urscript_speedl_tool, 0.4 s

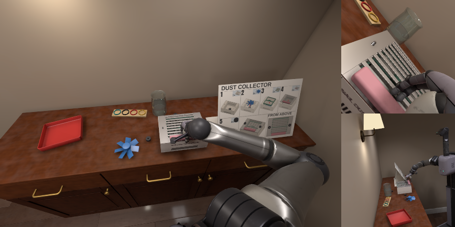R 65 531 372, 0 100 0, -13 0 99, 40, tips 13 12 104, 20 65 105, 6 65 105, -9 34 55. Base. Head -33 46. Camera 1485, 0 72 70, 100 0 0

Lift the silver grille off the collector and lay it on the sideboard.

speedl(in_tool([0.000, 0.000, 0.000, 0.00, 0.00, 0.00]), a=5)
rq_move(168)
set_thumb([0.000, 0.017, 0.000])
set_index([0.000, -0.021, 0.000])
set_middle([0.000, -0.017, 0.000])
set_ring([0.000, 0.000, 0.000])
set_base([0.000, 0.000, 0.000])
set_head([0.00, 0.00])
